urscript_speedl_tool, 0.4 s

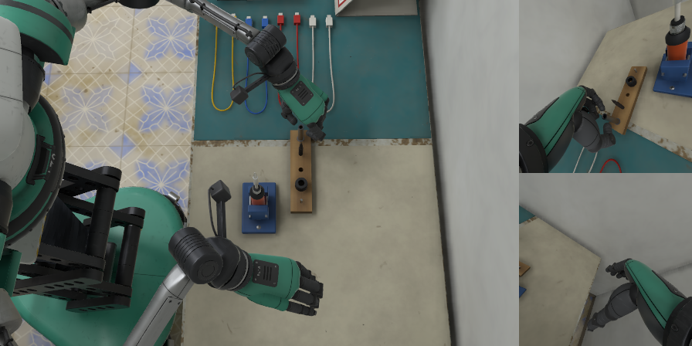R -14 1072 243, 0 100 0, 100 0 -10, 96, tips 15 -12 123, 21 106 124, 4 106 125, -13 107 122, -28 104 102. L 38 1289 617, 0 100 0, -76 0 65, 15, tips 17 -26 107, 17 -68 108, 6 -44 74, -9 -40 66, -22 -39 60. Camera 1347, -4 93 37, 100 4 0

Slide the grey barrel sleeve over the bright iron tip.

speedl(in_tool([0.000, 0.000, 0.000, 0.00, 0.00, 0.00]), a=5) # right
rq_move(0) # right
set_thumb([0.000, 0.000, 0.000]) # right
set_index([0.000, 0.000, 0.000]) # right
set_middle([0.000, 0.000, 0.000]) # right
set_ring([0.000, 0.000, 0.000]) # right
set_little([0.000, 0.000, 0.000]) # right
speedl(in_tool([0.000, -0.001, 0.019, 0.00, 0.00, 0.00]), a=5) # left
rq_move(219) # left
set_thumb([0.001, -0.004, 0.000]) # left
set_index([0.000, 0.004, 0.000]) # left
set_middle([0.000, 0.000, 0.000]) # left
set_ring([0.000, 0.000, 0.000]) # left
set_little([0.000, 0.000, 0.000]) # left
